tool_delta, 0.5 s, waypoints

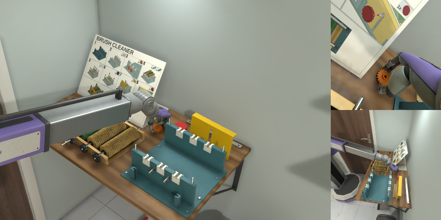R 8 937 1162, 0 100 0, 61 0 79, 40, tips 15 18 122, 24 72 123, 6 74 123, -9 32 79, -18 32 70. Base. Camera 955, 3 59 81, 100 -5 0

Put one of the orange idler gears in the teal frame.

R500499487500503502483t501510497i499496499m500494499r500498493l502499493 B500500500
